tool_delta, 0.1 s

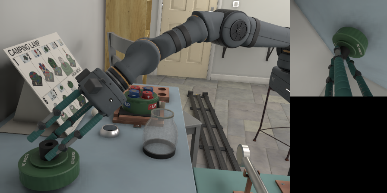R -198 316 531, -69 62 -37, 54 78 31, 46. Camera 406, 2 34 94, 100 -7 0

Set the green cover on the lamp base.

R523510467500500500492
